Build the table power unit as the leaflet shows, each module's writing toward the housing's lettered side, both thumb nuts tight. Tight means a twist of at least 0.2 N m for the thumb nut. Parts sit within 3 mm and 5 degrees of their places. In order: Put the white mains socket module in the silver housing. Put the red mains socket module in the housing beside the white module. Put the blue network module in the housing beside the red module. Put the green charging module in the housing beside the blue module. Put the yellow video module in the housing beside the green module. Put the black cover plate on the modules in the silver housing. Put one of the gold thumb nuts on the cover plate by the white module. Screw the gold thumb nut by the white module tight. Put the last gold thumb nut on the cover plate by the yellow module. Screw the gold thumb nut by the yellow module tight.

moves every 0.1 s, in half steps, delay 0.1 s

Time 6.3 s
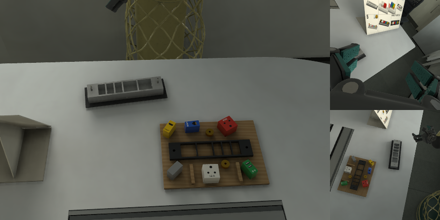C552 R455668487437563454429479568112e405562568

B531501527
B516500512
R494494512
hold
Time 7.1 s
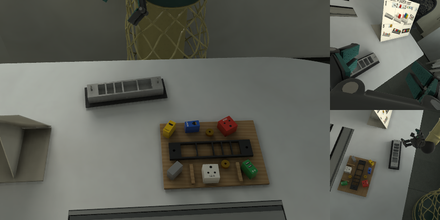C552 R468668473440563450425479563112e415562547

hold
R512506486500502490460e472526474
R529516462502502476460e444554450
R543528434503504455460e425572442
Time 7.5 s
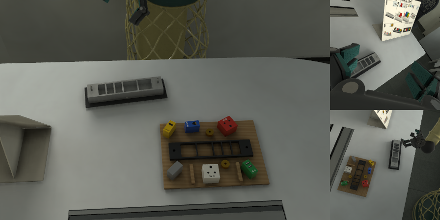C552 R470669472443566450425483563106e413564545

R555534414505504435472e416586444
R567536407507504421500e410600443
R574536403508506418500e415608442
R578538394507510427500
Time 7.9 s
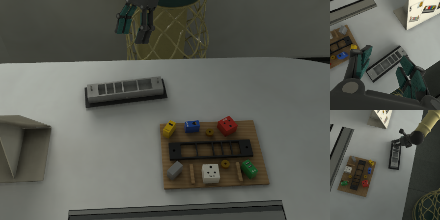C552 R482676454478587456427515567069e397581532

R577540390505514441500
R578540392501518459500
R579538393498520471500
R582536394497522480500
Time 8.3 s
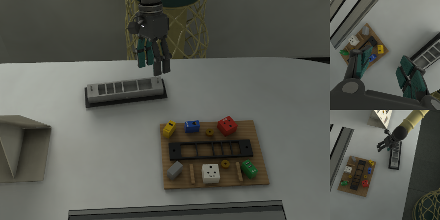C552 R500686428508591460448538577069e400596513

R579538393497524482500
R578540392499524483500
R575542391503524485500
R575546394514524489500
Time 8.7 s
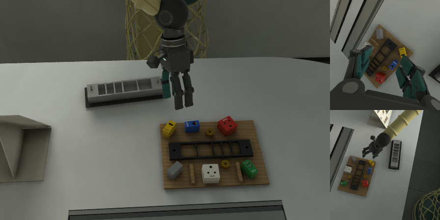C552 R514693408510591460465541584069e415599500

R575550397524526494500
R567552407531524501500
R559552419535522503500
R551554432535520503500
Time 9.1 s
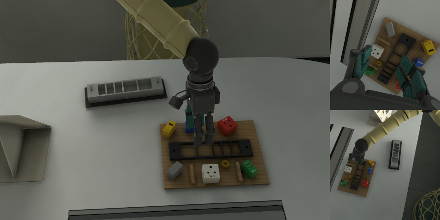C552 R528704387506597478482523596069e440611483

R545558440532520506500
R536554455522516506500
R527548469511510504500
R517532482504504502500
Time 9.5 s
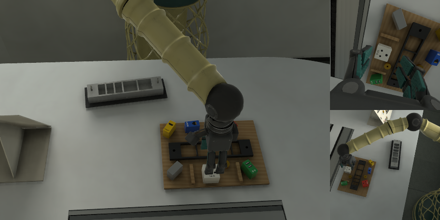C552 R537716376501600499494501600069e465631472

R508518491
R502508496
hold
R501500502
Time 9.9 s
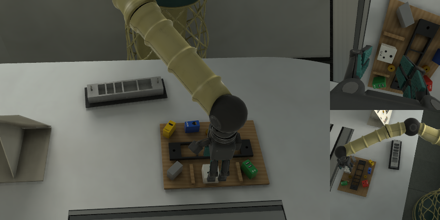C552 R538720374500600500495500600069e471637470

hold
hold
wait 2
R503498500
hold
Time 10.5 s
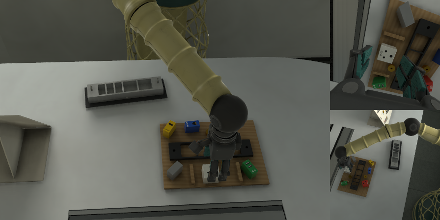C552 R539720374500600500495500600069e471637470

hold
R501502502
R498510501500502500500
R495520504
R494530505501502502500
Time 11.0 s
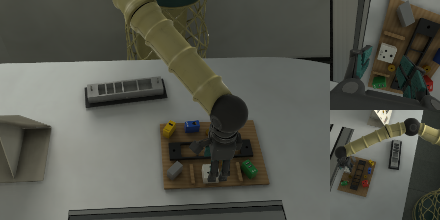C552 R538721374500600500496500600069e471638470

R496536505
R500532503
R498522501
R498508501
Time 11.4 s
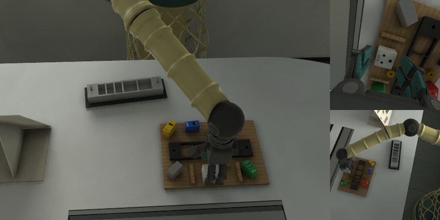C552 R538727374500600500497500600069e471640469

R500502500
hold
hold
R501498502500500500465
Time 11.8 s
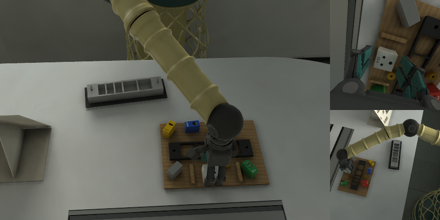C552 R538729374500600500497500600069e471641469

hold
hold
R500500500
hold
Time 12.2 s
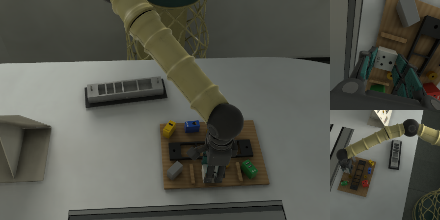C552 R538729374500600500497500600044e471641469

hold
R500498500
R500492500
R501480502
R499458506497492500500
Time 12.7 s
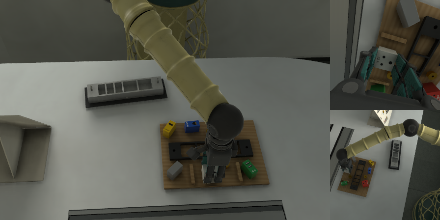C552 R538727374500600500497500600044e470640469

R496442508494480499500
R486434521488458497500
R478436537480440497500
R468446553473428501500
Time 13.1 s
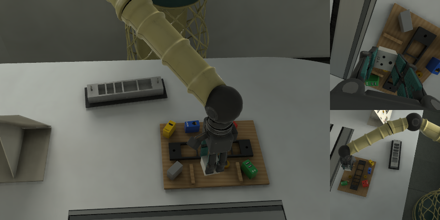C552 R535715378502600491469510594044e458628473

R460460563465422504500
R458474570463420508500
R457480576464420513500
R454488578467420520500
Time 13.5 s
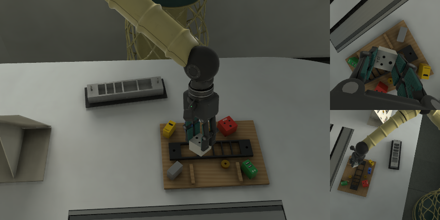C552 R527708391508595470426526562044e439617480

R453492579474420525500
R452496582482420532500
R452500582488420537500
R451502584492420542500
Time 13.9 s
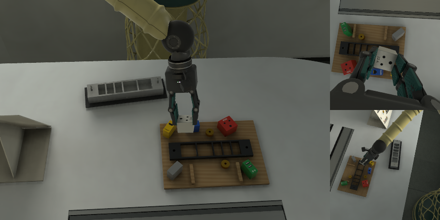C552 R517707408513590458401515503044e418611491

R451502584496422541500
R451500584503422540500
R450504582511422540500
R453508577520422535500e450516524
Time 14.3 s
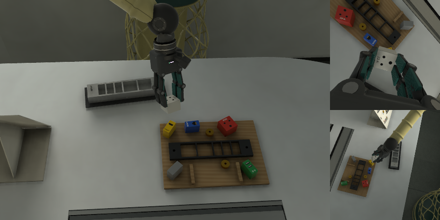C552 R506707426510592462416487447044e404609499

R455510575526422533500
R455514575528424529500
R456518577530422525500
R458524573527424519500
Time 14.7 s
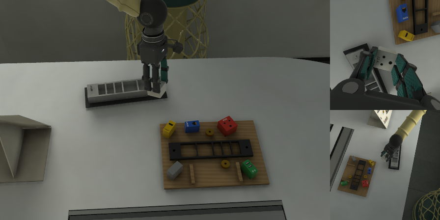C552 R496710443505598482464485408044e394613504

R462530565525430513500
R469532552519446508500
R478530537512464506500
R488522524507480502500
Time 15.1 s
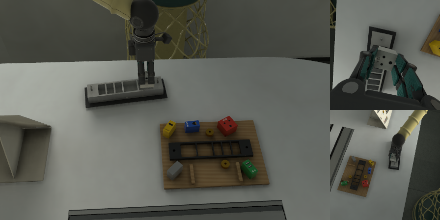C552 R489716456501600498511498401044e386619506

R496512511
R499506506
R500502503501500502500
hold
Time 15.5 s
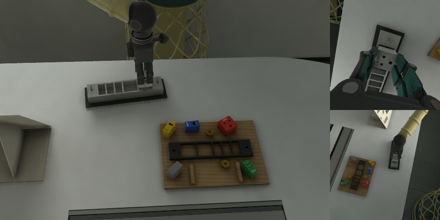C552 R488719458501600500516500401044e385621507

hold
hold
R502502503498502501500
R504506505
R505508504498500501500
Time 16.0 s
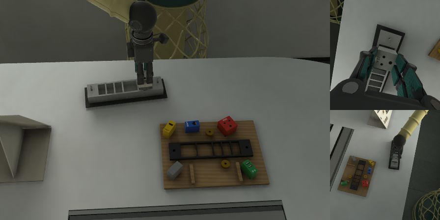C552 R488719458500600500516500401044e385621506

R503508500
R500510500
R500510500
R501510502
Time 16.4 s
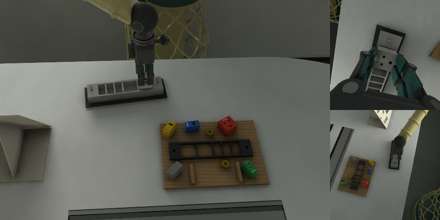C552 R488721459500600500516500401044e386621506

R501510502
R501510502
R501510502
R501510502
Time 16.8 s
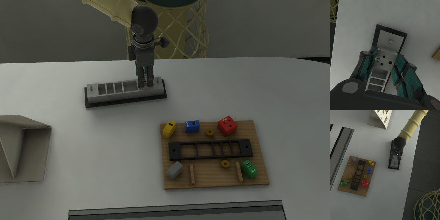C552 R488723459500600500516500401044e386622505

R502510499
R502510499
R501510502
R501510502
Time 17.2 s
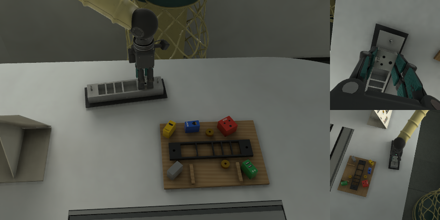C552 R488726459500600500516500401044e387622504

R500508500
R500506500
R501502502
hold
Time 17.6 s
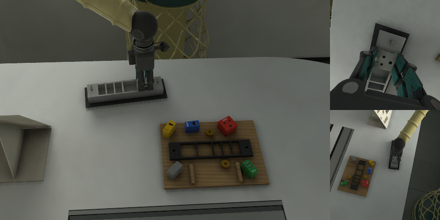C552 R488727459500600500516500401044e387623504

hold
R501502502500500500525
hold
hold
hold
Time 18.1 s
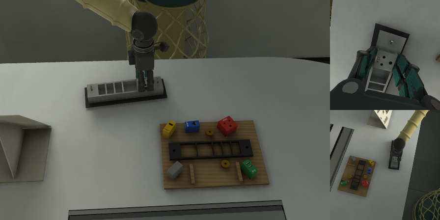C552 R488728459500600500516500401070e387623504

R501494502
R501484502
R506470498498500501500
R512454493493496501500
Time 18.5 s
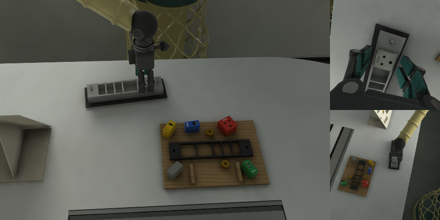C552 R488726459500600500516500401069e387623504

R529444482486492498500
R551444468479490496500e522476496
R573452454471488495500
R593466441463484491500
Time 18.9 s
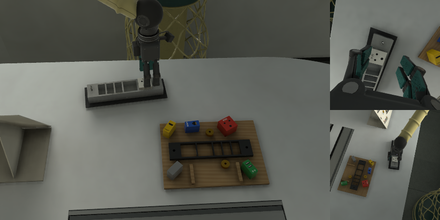C552 R496714453502599487521487403069e392616504

R607478432463482491500
R611488432471482492500
R613496430486482495500
R611504432507482502500
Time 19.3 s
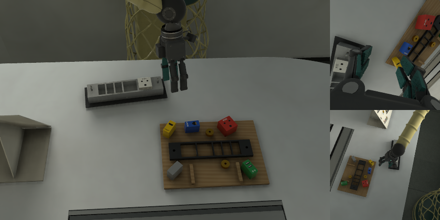C552 R515710441509594467531466411069e405612497

R609510431523482510500e624520432
R605516434531484514500e632540429
R598520440534484514500e632548436
R582524452530486512500
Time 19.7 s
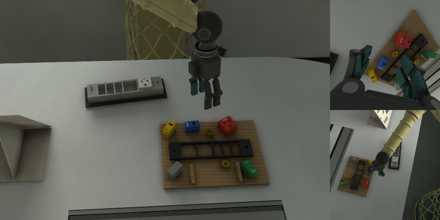C552 R541713425505599485545485412069e438618480

R563526464520490510500
R546526475511494504500
R529524482504496502500
R515516491
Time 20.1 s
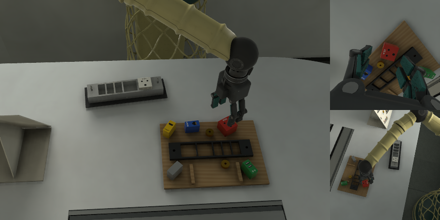C552 R552717418500600500551500414069e452625475

R508508497
hold
R500500500
R500500500500500500500
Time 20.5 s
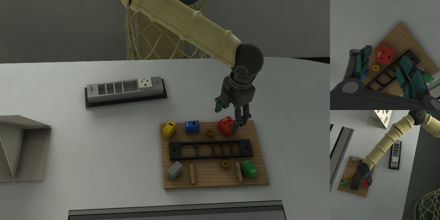C552 R555720417499600500552500415069e456627474

hold
R500504500
R500512500
R498522501
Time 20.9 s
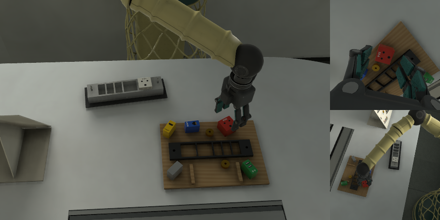C552 R555720417499600500552500415069e456627474

R498534501502502499500
R498536501
R498526501
R498514501
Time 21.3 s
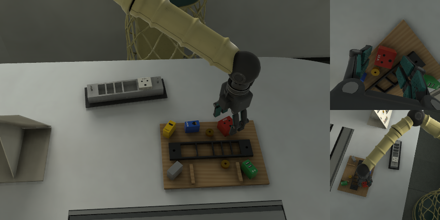C552 R554727417500600501551501414069e456631473

R501506502
hold
hold
hold
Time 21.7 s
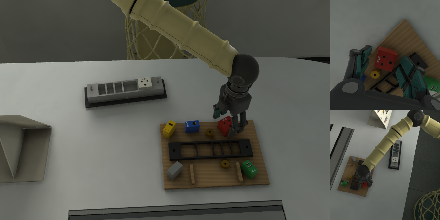C552 R554729417500600501551501414069e456631472

R498500501500500500465
hold
hold
hold
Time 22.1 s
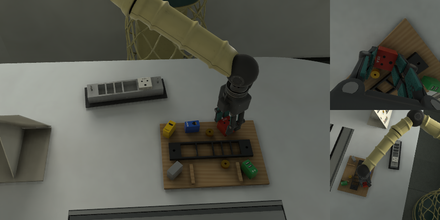C552 R554729417500600501551501414044e456631472

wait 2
R503496500
R503486500
R498472501497500500500
R495452504496502498500
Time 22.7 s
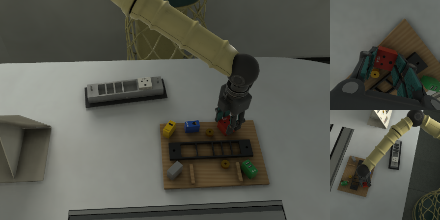C552 R554727417500600500551500414044e455630473

R486438508492504496500
R468432517485506494500
R442438527476510488500
R417450539468512484500
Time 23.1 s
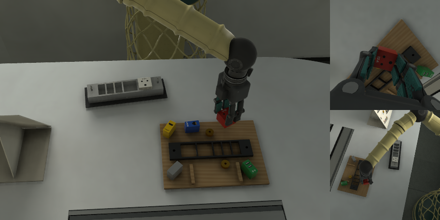C552 R551716418503600494549493413044e448623476

R398462548464514483500
R387476557466514486500
R385486561477514490500
R384496562489516496500
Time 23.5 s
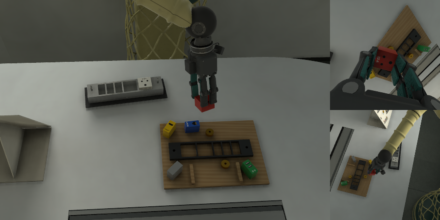C552 R527708430513593465536463415044e412611493

R382502560504516502500
R381506559521516507500
R381510559533516510500
R387516557541516511500
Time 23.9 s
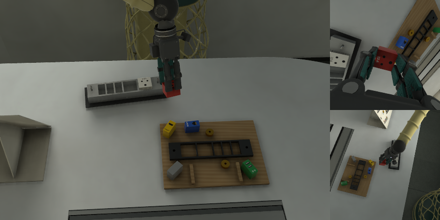C552 R502708443509595469526468409044e390614506

R398524554541514511500
R414530546535512509500
R434532536526510508500
R451530525518506504500
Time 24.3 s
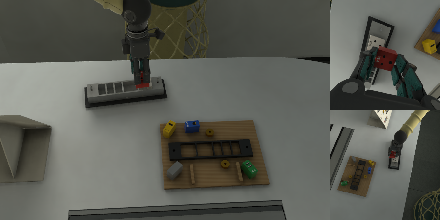C552 R481714454502600494518493402044e379621513

R469526516510502503500
R483518508504502502500
R492508503
hold
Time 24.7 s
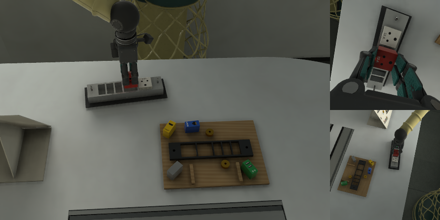C552 R475718457501600499516499401044e376624514

R501500502
hold
hold
R503500500
R504502499500500503500
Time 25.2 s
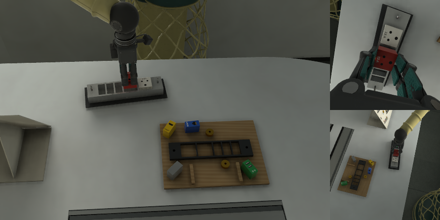C552 R475719457500600500516500401044e376624514

R504506499
R503508500
R501510502
R501510502
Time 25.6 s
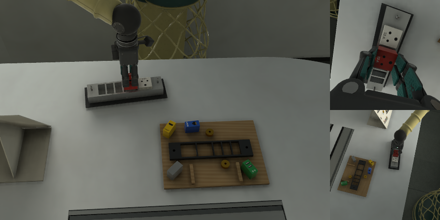C552 R476720457499600500516500401044e377624513

R501510502
R501510502
R501510502
R501510502
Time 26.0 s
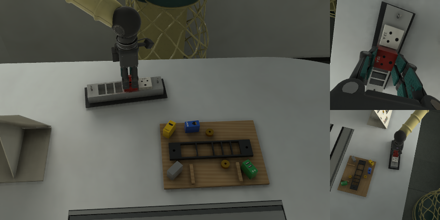C552 R475723457499600500516500401044e377625512

R501510502
R501510502
R501510502
R501510502
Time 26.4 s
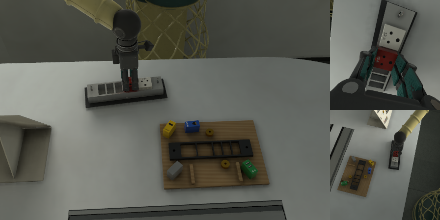C552 R475725457499600500516500401044e378625511

R503510500
R503510500
R501508502
R501504502500500500500
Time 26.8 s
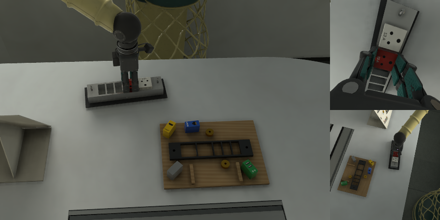C552 R475727457499600500516500401044e378626511

hold
hold
R501500502501500502524
hold
hold
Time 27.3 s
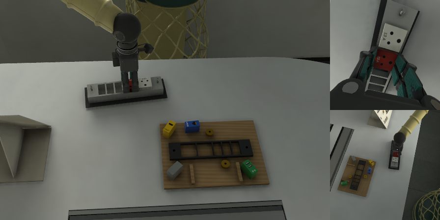C552 R475728457499600500516500401044e378626510

hold
hold
hold
R503496500
R503488500
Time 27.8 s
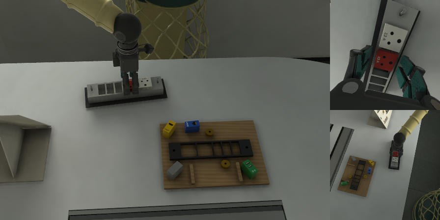C552 R475728457499600500516501401068e379626510

R504472499497494500500
R508454494494486499500
R519444485487474500500
R538444471478458502500
